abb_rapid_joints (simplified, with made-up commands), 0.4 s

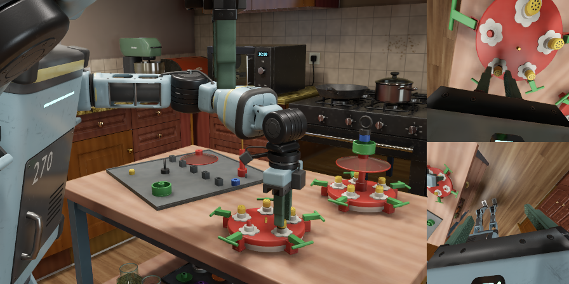R joints 140 45 -89 91 118 -115 52, 423 -266 424, 0 0 -100, 0 -100 0, 110. L joints 102 12 -99 65 92 -81 21, 564 65 72, 0 0 -100, 54 84 0, 28. Torso joints 491. Base. Camera 399 -795 473, 2 97 -25, 100 -2 -2
T_ROB_R: MoveAbsJ [139.7,44.9,-89.1,90.8,117.7,-114.7,52.2], v10, fine, tool0;
T_ROB_R: g_MoveTo 110.0;
T_ROB_L: MoveAbsJ [102.4,11.7,-98.8,65.1,92.4,-81.2,20.5], v10, fine, tool0;
T_ROB_L: g_MoveTo 27.8;
Set_torso [490.8];
Set_base [0.0,0.0,0.0];

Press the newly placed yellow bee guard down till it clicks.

T_ROB_L: MoveAbsJ [103.0,11.9,-98.3,65.4,92.7,-82.0,20.6], v30, fine, tool0;
